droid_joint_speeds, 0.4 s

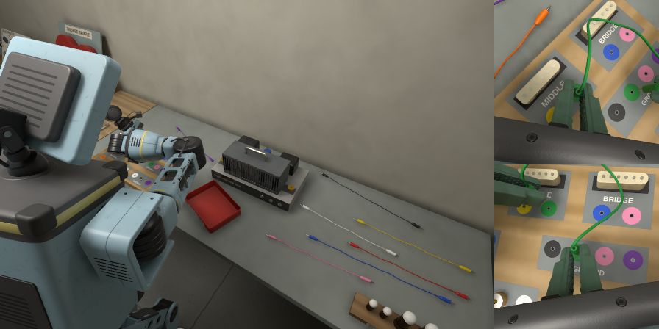R joints 102 1 -97 89 47 -83 94, 530 75 82, 57 0 -82, -1 -100 -1, 9. L joints 104 30 -97 67 117 -55 -54, 627 116 77, 11 -57 -82, -98 -18 0, 9. Torso joints 458. Base. Camera -203 -558 864, 70 16 -70, 22 -98 -1

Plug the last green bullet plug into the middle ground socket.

[-0.01, -0.01, -0.01, -0.02, -0.01, 0.01, 0.00, 1.00, -0.01, 0.01, 0.00, 0.03, -0.01, 0.02, 0.02, 1.00, 0.000, 0.000, 0.000, 0.000]
